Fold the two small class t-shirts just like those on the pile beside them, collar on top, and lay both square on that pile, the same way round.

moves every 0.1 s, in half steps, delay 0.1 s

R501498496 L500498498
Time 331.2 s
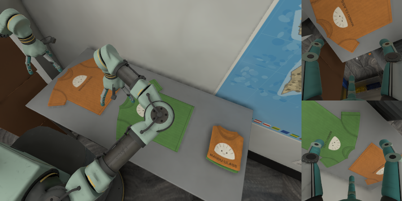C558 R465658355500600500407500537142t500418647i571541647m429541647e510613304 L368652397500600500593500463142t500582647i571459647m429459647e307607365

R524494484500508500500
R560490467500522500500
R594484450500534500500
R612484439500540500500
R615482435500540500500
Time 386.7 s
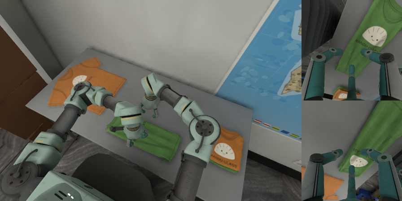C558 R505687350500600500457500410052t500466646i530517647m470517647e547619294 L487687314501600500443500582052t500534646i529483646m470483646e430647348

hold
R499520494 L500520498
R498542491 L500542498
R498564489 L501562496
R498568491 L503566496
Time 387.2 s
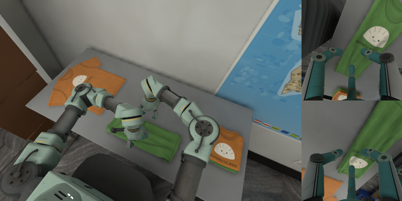C558 R505691350500600500457500410052t500466646i530517647m470517647e547620294 L488692313500600500443500582052t500534646i529483646m470483646e430649348

R500566492 L503566496
R498566489 L501566496e491534494
R498566489502502500500 L501566496502502502500e493526496
R498566489 L501566494e493532494
R500566490 L503566495
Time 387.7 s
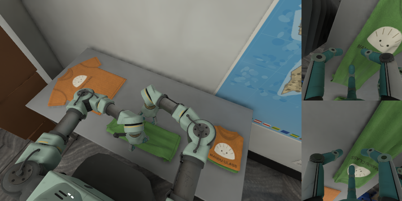C558 R505706348500600500457500410052t500466646i530517647m470517647e549630295 L488706313500600500443500582052t500534646i529483646m470483646e428657347

R500562492 L503562495
R500544492 L501542496
L500520498
hold
hold
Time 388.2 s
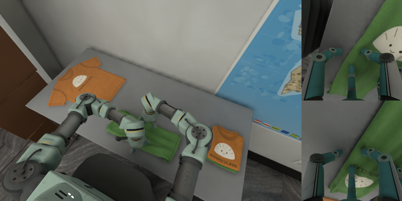C558 R505716347500600500457500410052t500466646i530517647m470517647e549638295 L488716313499600500444499583052t500534646i529483646m470483646e428664345

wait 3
R500498500
hold
R500498500
hold
hold
L498500498
R500502498
R500504498 L498502498
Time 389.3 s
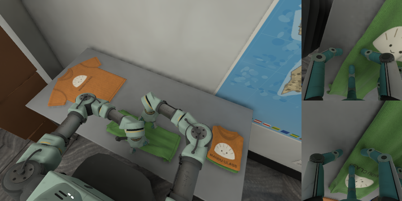C558 R505716347500600500457500410052t500466646i530517647m470517647e549638295 L488716313499600500444499583052t500534646i529483646m470483646e427664345

R500508498 L500502498m501500500
R498506498
R498506498 L500502498
R498506498 Lt500500501m501499501
R500506498 L498502498
hold
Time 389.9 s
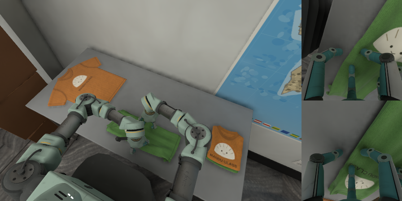C558 R505718347500600500456500410052t500466646i530517646m471516646e548639295 L488717312499600500444499583051t500534647i529483646m471483647e427664345

R500504498 L500502500m500499500
L500502500
Lm499499500
Rm500501501 L498502498
Ri499501501
L498504498
Rm499501501
Lt500501499
Lm498499500
hold
Rm499501501
Lm500500501
